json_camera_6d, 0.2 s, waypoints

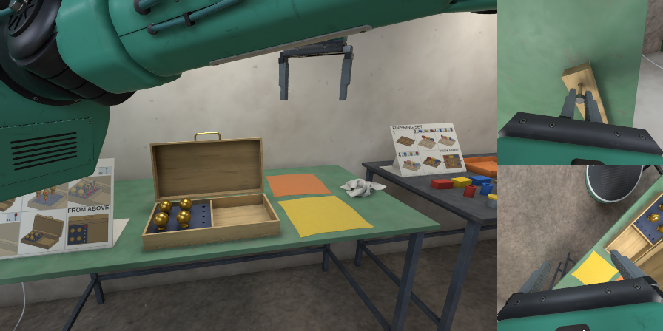R 130 -146 507, 2 95 30, -87 -13 48, 110. L -821 112 1094, 6 87 49, -97 -7 24, 17. Base. Camera 494, -2 -95 -30
{"right": {"position": [0.130, -0.146, 0.507], "rotation": [-0.497, 0.270, -0.825, -0.868, -0.135, 0.479], "gripper": 0.110}, "left": {"position": [-0.821, 0.112, 1.094], "rotation": [-0.244, 0.490, -0.837, -0.968, -0.066, 0.244], "gripper": 0.017}, "base": [0.000, 0.000, 0.000]}

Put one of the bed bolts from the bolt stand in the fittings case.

{"right": {"position": [0.129, -0.146, 0.507], "rotation": [-0.497, 0.270, -0.825, -0.868, -0.135, 0.479], "gripper": 0.110}, "left": {"position": [-0.821, 0.112, 1.094], "rotation": [-0.244, 0.490, -0.837, -0.968, -0.065, 0.243], "gripper": 0.010}, "base": [0.000, 0.000, 0.000]}
